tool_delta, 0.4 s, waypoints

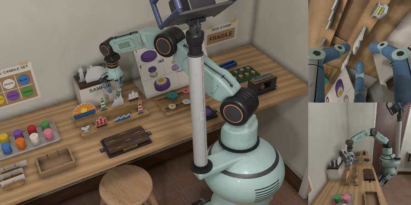R -243 1114 1499, 0 100 -1, -43 1 90, 39, tips 0 -28 146, 24 14 146, -24 14 146. Base. Camera 1250, -3 62 78, 100 4 0

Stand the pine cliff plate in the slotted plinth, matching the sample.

R503502535500500501486t500509500i494496500m506496500 B501499500
